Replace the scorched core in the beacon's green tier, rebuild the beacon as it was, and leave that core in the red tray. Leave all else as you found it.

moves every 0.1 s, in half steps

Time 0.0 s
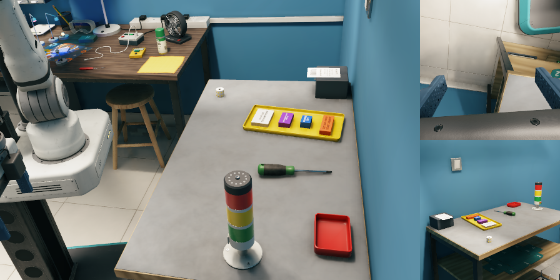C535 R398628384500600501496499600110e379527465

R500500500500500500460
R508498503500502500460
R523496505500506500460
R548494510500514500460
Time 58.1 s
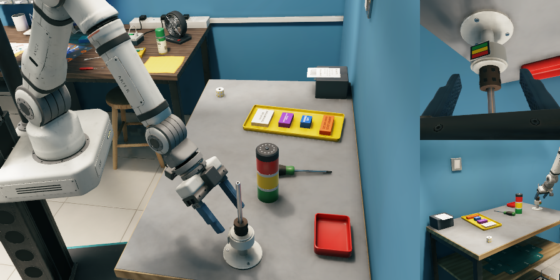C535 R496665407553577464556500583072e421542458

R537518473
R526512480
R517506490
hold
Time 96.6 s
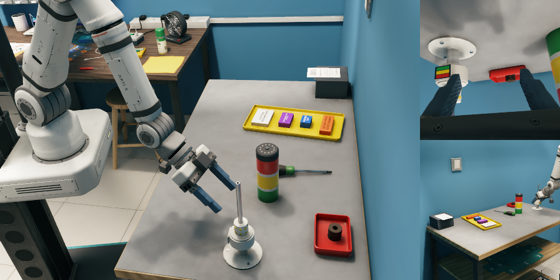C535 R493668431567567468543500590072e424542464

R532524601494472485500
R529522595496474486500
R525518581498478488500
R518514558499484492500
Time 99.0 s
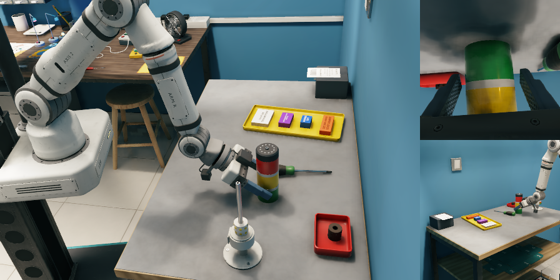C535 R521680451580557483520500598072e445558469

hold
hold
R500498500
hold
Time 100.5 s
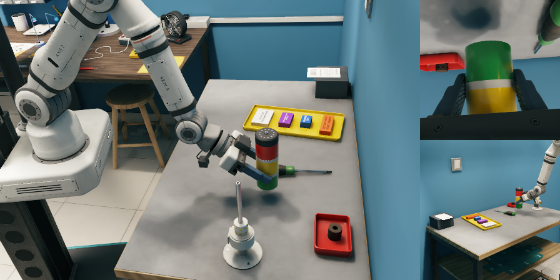C535 R521666451580557484519500598055e438550471

R498404500
R498398498
R498398498
R497400492500502498500
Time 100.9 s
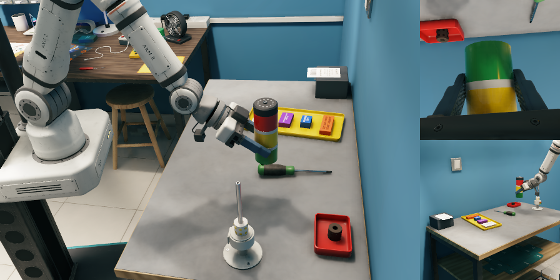C535 R521645451580557484520500598055e422538475

R494406487
R488414471500506500500
R482424456500510500500
R476438439500512500500
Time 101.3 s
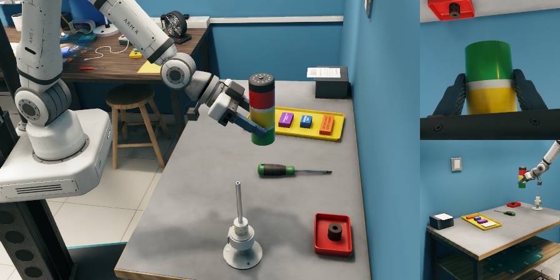C535 R518628443580557480525500597055e409531478

R470452427500514500500
R467464418500516500500
R464476414500518500500
R464486410500518500500
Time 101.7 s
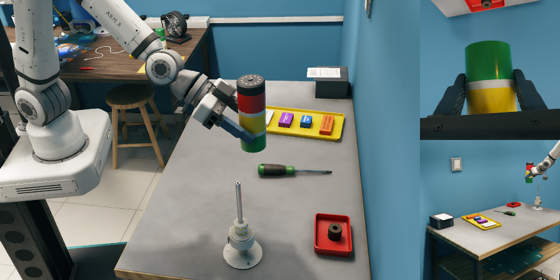C535 R511621426577557471536499593055e402529476

R464494410500518500500
R464500416498518500500
R468504426498516500500
R474512439500512500500
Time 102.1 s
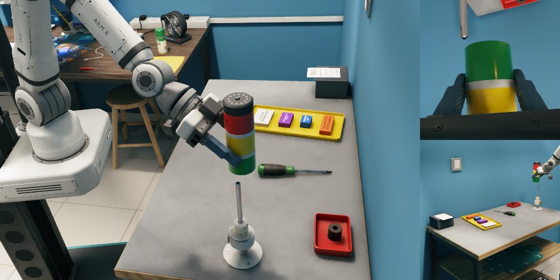C535 R504622409572557462547500588055e401529472

R481520452500510500500
R488528471
R494534487
R497532494500502498500
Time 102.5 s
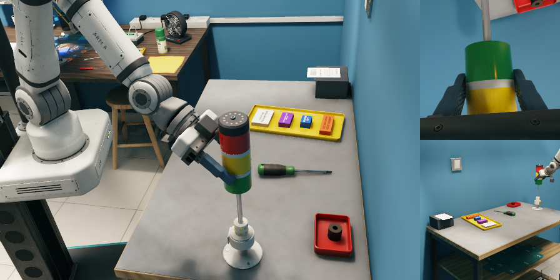C535 R502629403571558460550500587055e404531468

R500528498
R500518500
R498512502
hold
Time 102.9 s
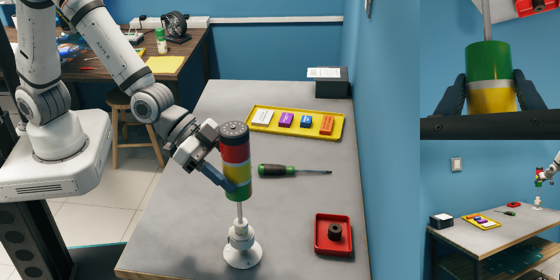C535 R502633403571557459550499586055e407533466

hold
R500498500
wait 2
R500500502
R500504502498500500500
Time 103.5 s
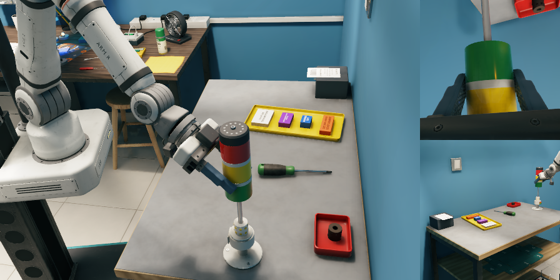C535 R502633403571557459550499586055e407533466

R500506502
R500508500
R500508500
R498508500
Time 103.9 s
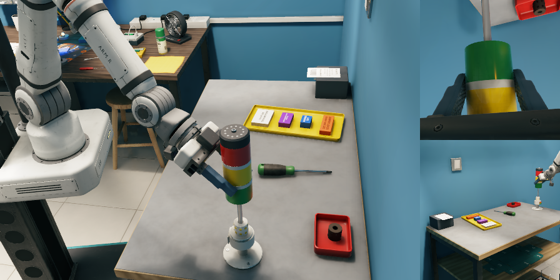C535 R502635403571557459550500586055e408533465

R498508500
R500510500
R500508500
R500506500
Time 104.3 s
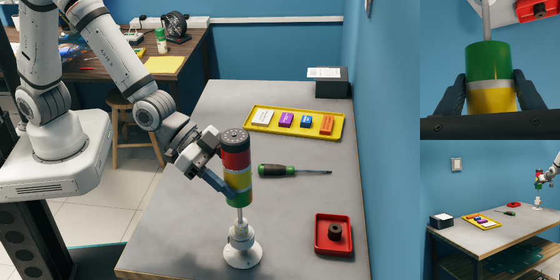C535 R502637403571557459550500586055e410534464

R500502500500500500500
hold
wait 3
R500500500
R500504500
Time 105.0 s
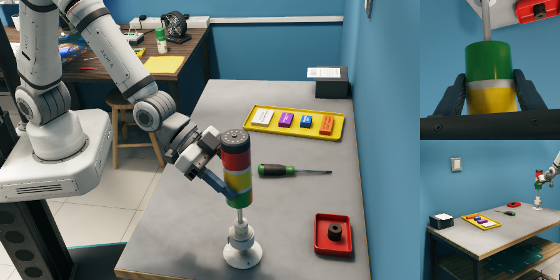C535 R502637403571557459550500586055e410534464

R500512500
R502518498
R502524498500500498500
R503528496
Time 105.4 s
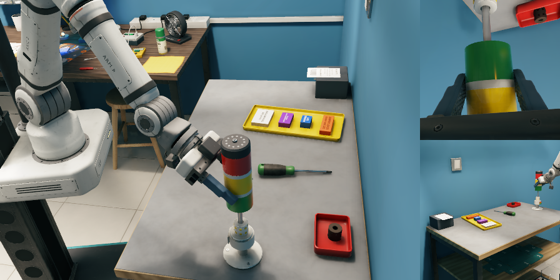C535 R502641403571557459550500586055e412536462

R505530495500500498500
R505530495498500498500
R505530495
R505530495
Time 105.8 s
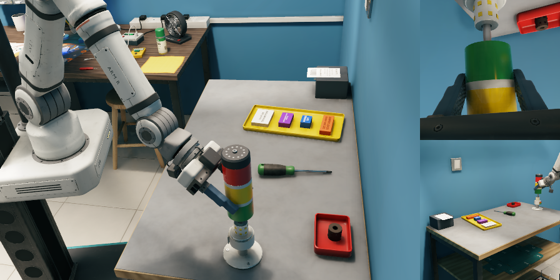C535 R502647403572556458550500586055e416539459

R503530496
R504530497502500500500
R502532498502500502500
R502530498
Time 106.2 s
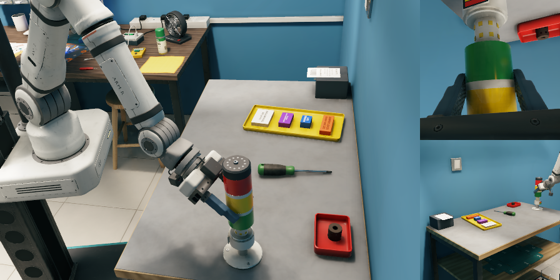C535 R502654403571557459550500587055e420542457

R502530500
R502524500
R500518498
R502514498500500502500
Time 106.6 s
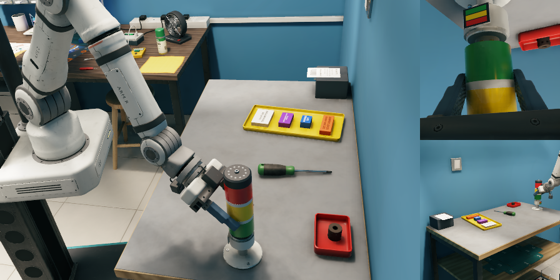C535 R502659403571557459550500586055e423545454

R502508500
R502506498
R502508498
R502506498
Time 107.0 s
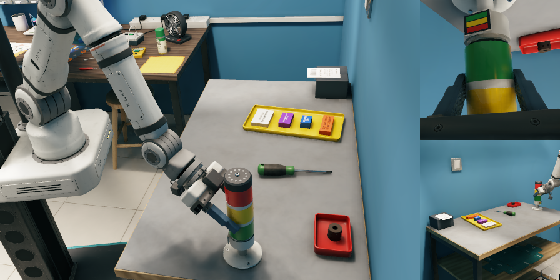C535 R502661403571557459550500587055e424546454

R502506498
R502506498
R502506498
R502506498
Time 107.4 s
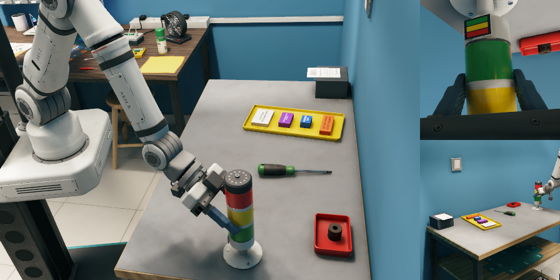C535 R502662403571557459550500587055e425546453

hold
R502506498
hold
hold
R500500500
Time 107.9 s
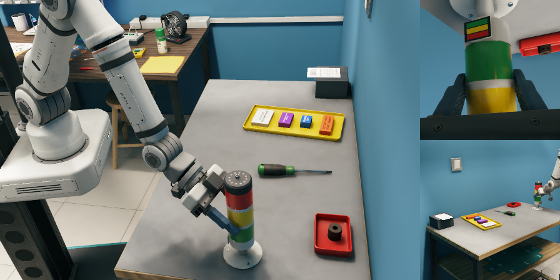C535 R502662403571557459550500587055e425547453

hold
hold
hold
R500500500500500500517
hold
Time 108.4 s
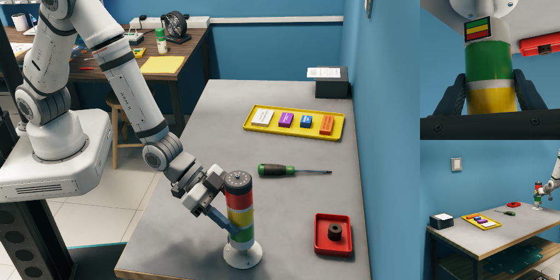C535 R502662403571557459550500586055e425546453

hold
hold
hold
hold
R500494500
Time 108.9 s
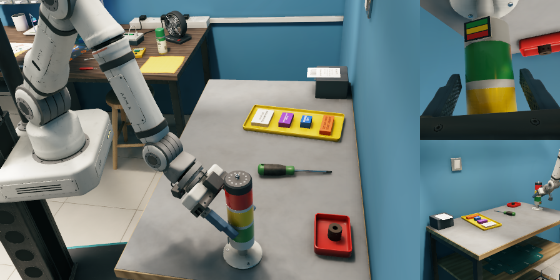C535 R502663403571557459550500586072e425547453

R500482500500502500500
R500462500500506500500
R498436502502508502500
R498424502505508507500
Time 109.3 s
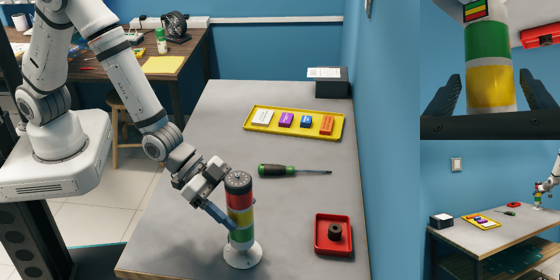C535 R502655403569558457553500585072e420542457

R496432503510506517500
R496448503515504522500
R496460501518502526500
R496468501520500530500
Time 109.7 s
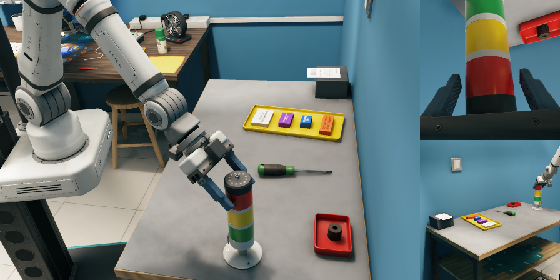C535 R502643404558572461556500583072e412535464

R496470501520500530500
R496470503522500531500
R494468503522500531500
R494468503522500531500
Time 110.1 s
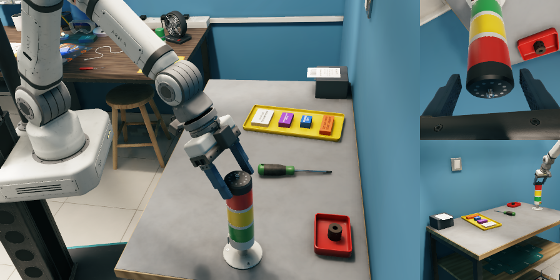C535 R501636404540588474556500583072e412535464

R494468503520498532500
R496468503518496532500
R498470502518492532500
R498472500516486530500
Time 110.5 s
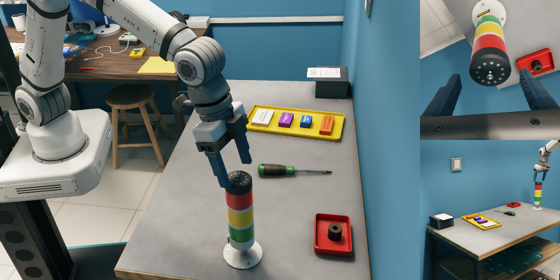C535 R500629405519597488553501585072e417539461

R498474500516482526500
R498476500515482524500
R500484500511488519500
R500490500506492511500
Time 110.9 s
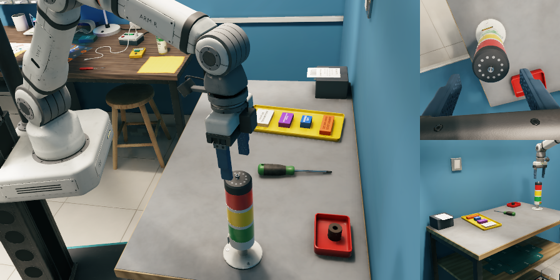C535 R500624404502600499542500591072e424544456

hold
hold
hold
hold
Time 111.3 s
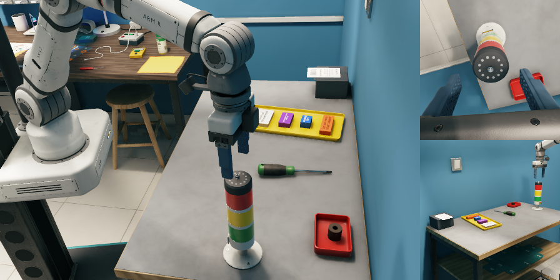C535 R500624405500600500540500591072e424545456

R502500500502454500460
R502500500502408500460
R502500500500390500460
R500500500498396500500
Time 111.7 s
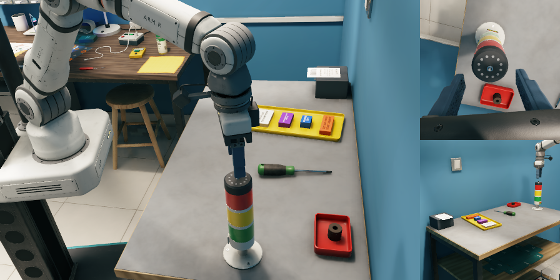C535 R501624405500600500479500598058e425545455

R500500500498434500460
R500504500500476500465
R500514500
R500526500
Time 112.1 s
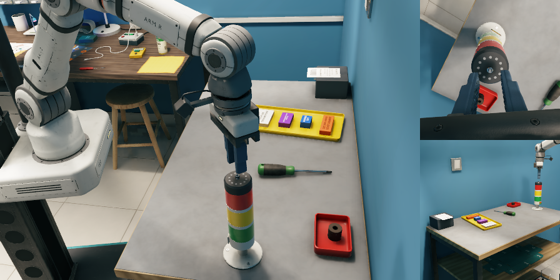C535 R501626405500600500460500592022e425546455

R500532500
R502530500
R500522500
R500514500
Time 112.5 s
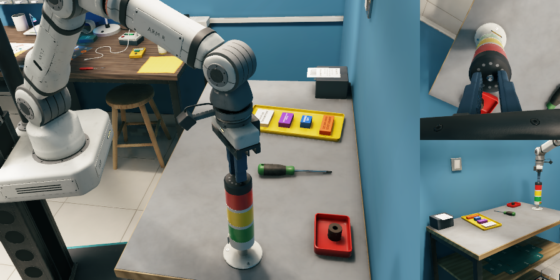C535 R501631405500600500460500592019e426547454

hold
hold
hold
R500498500500500500482
hold
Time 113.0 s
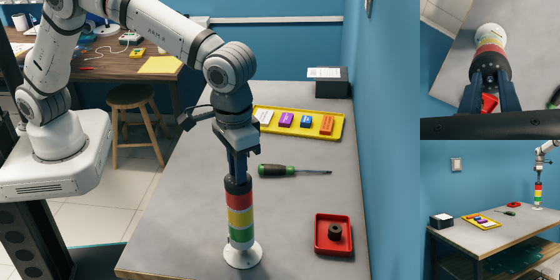C535 R501632405500600500460500592016e426547454

hold
hold
R500500498
hold
R500500498500522500500
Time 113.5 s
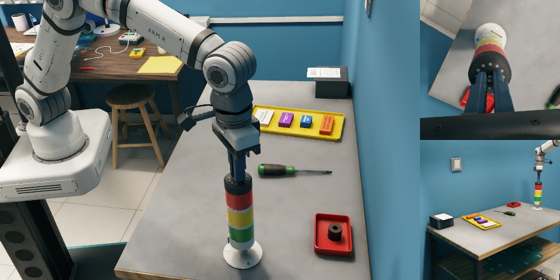C535 R501632405500600500460500592008e426547454

R500500498500564500500
R500500498500596500500
R500500498500606500500
R500500500500606500500
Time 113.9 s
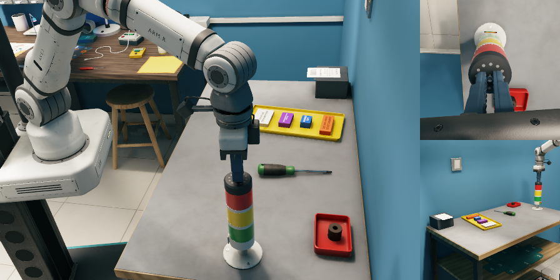C535 R501632405500600500510500600008e426547454

R500500500500606500500
R500500500500606500500
R500500500500606500500
R500500500500606498500
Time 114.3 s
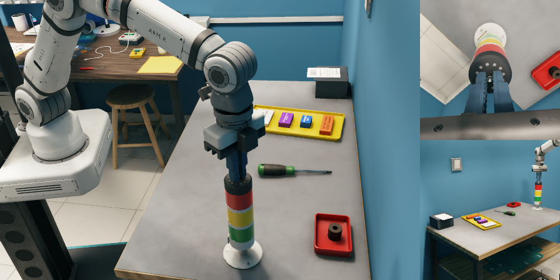C535 R501632404500600500583500556008e427547454

R500500502500606498500
R500500502500606500500
R502500502502606500500
R502500502500606498500
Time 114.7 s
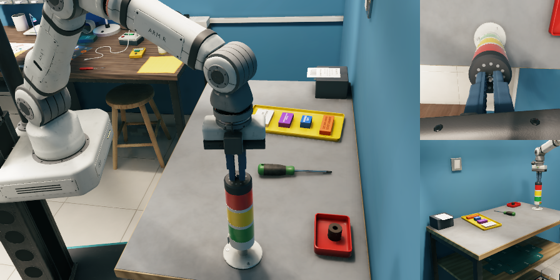C535 R501632404499600500598501481008e426547454

R502500502500606498500
R502500502500604498500
R504500501500604498500
R504500501500606498500
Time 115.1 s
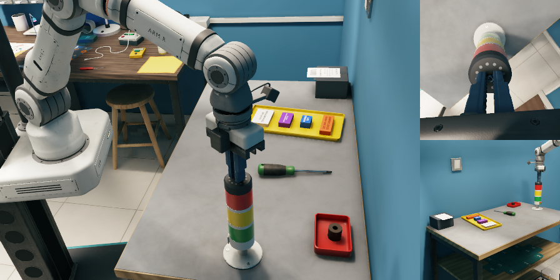C535 R500632404499600500556500417008e427547454

R504500501500606498500
R504500499500606498500
R504500499500606498500
R504500499500582498500
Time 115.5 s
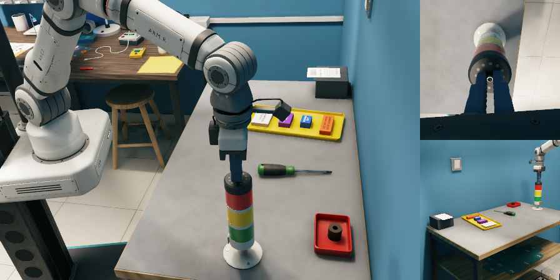C535 R500632405499600501481500402008e427547454

R504500499500540498500
R504500497498512498500
hold
hold
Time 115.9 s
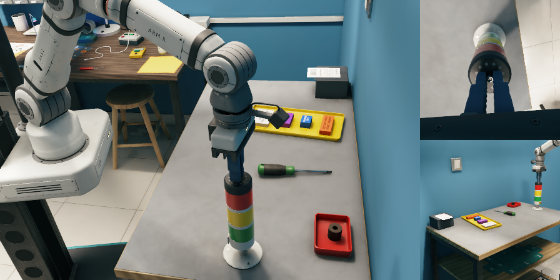C535 R500632405499600500463500407008e426547454

R500500500500500500500
hold
hold
hold
R500500500500498500510
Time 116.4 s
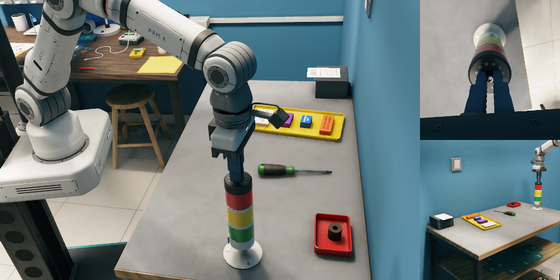C535 R500632405499600500463500407008e426547454

R500500500500498500507
R500500500500500500500
hold
R502500500500482498500
